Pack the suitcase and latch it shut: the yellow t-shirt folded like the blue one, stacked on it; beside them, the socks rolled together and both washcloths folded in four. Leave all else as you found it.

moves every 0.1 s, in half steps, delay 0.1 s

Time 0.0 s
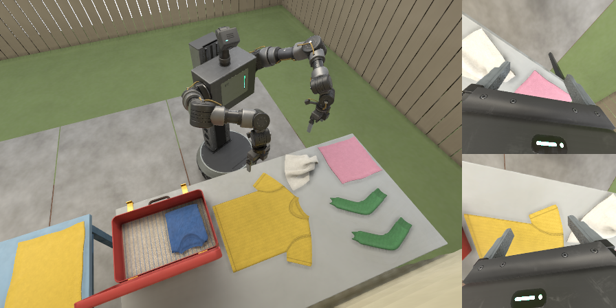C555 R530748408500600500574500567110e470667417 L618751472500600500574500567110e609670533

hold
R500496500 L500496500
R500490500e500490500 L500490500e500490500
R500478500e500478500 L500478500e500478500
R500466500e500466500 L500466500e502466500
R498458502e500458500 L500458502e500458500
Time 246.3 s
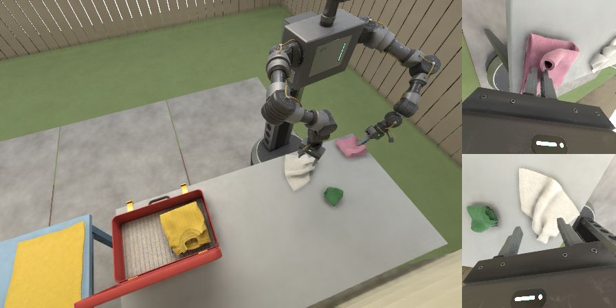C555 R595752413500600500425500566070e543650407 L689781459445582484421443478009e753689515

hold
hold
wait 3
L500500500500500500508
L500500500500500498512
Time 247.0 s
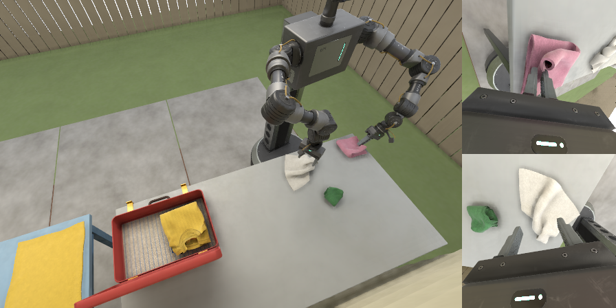C555 R595752413500600500425500566070e543650407 L689781459445582484421443478009e753689515

L502498500501500496500
L507498503503500494504
L523500508505500487500
L537500511506500481504
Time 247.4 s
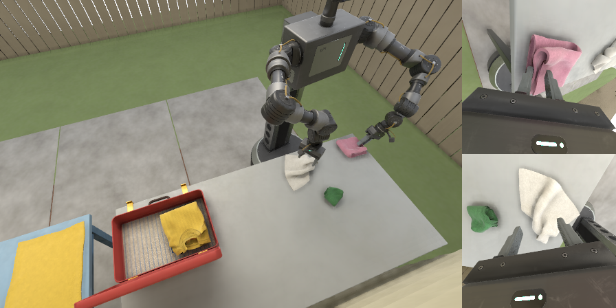C555 R595752413500600500425500566070e543650407 L691781459449585486419447477025e753688514

L537494509507500475500
L527490509507500473504e495464473
L515476505507500473500
L511466504509500475503
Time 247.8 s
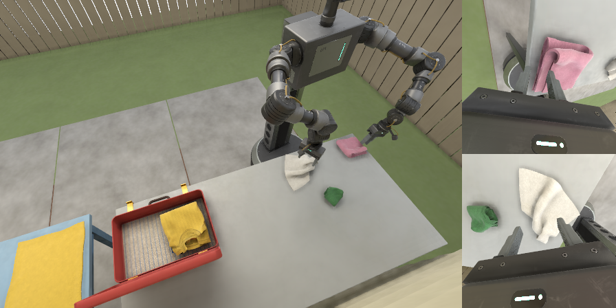C555 R595752413500600500425500566070e543650407 L697780461463592489411461475033e753683512

L508462501508500477500
L504466503506500481500
L498470502505500485500
L494474501505500487503
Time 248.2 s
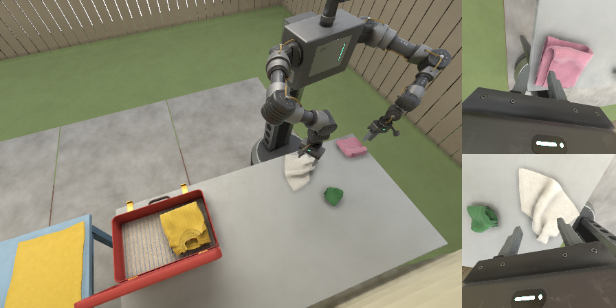C555 R595752413500600500425500566070e543650407 L698773461477597493407476473036e751676506

L488474500504502489500
L484474501504502489500
L478474500502500488500
L474476499502500488503
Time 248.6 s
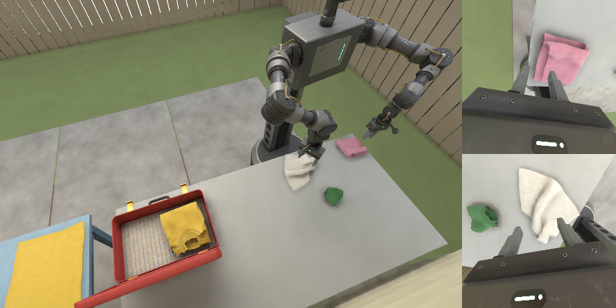C555 R595752413500600500425500566070e543650407 L695767461486599496405485473039e747670499

L469478500504500491500
L466478498504500491500
L462480497504500489500
L458480496502500488503
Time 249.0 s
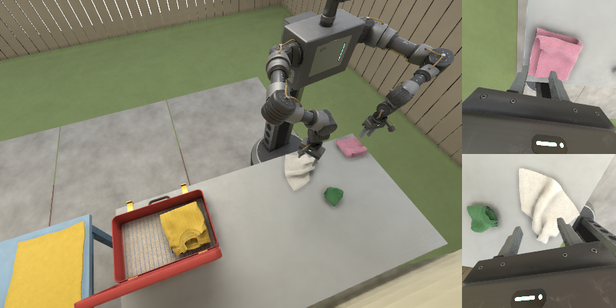C555 R595752413500600500425500566070e543650407 L689763461492600498404491473042e742667493

L458484496502500490500
L462488499503500493500
L471492501503500494500
L480494500501500494500
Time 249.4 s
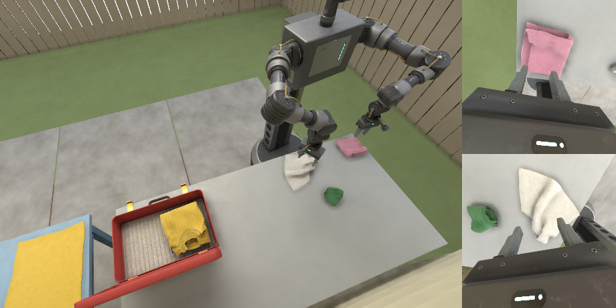C555 R595752413500600500425500566070e543650407 L681760460499600500404499472045e731665483

L488496500
hold
hold
hold
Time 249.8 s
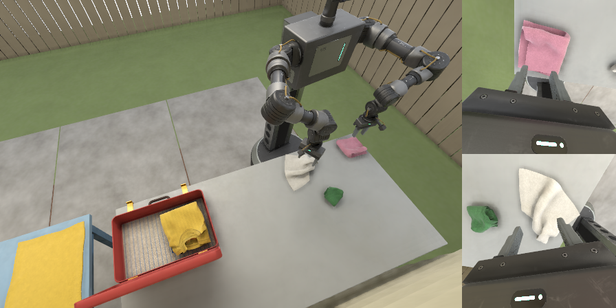C555 R595752413500600500425500566070e543650407 L679759460501600500404500473045e729664482

R505500495500496500500 L496502497
R512500490500490500504 L491504494
R519502483500480500500 L483508493
R526502478500474500508 L478510490500498500500
R532502471500470500500 L474512487e473504483
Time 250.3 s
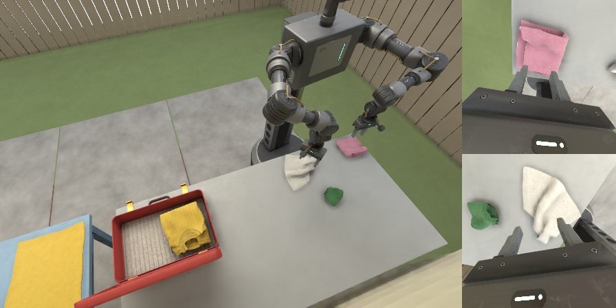C555 R598752411500600500419500559078e547651406 L677760459500600500404500473045e726665480

R535502468500466500503 L470514486500496502500
R535504468500464502500 L470514486
R535504468498462500504 L472514487
R536504468498462500500 L474512487500498500500
